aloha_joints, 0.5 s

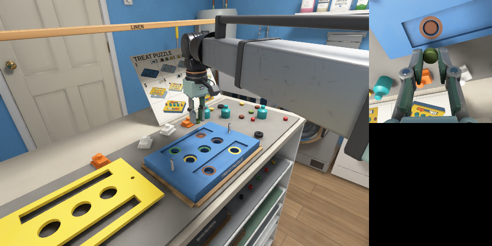R joints 23 91 184 132 0 -91 -9, 763 -306 90, 0 0 -100, 24 97 0, 21. Torso joints 668. Camera 355 143 387, 64 -61 -46, -71 -71 -4
[0.405, 1.597, 0.184, 0.132, 0.000, -1.596, -0.162, 0.22, 0.668]

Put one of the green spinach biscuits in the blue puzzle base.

[0.276, 1.588, 0.156, 0.106, 0.004, -1.591, -0.237, 0.21, 0.668]
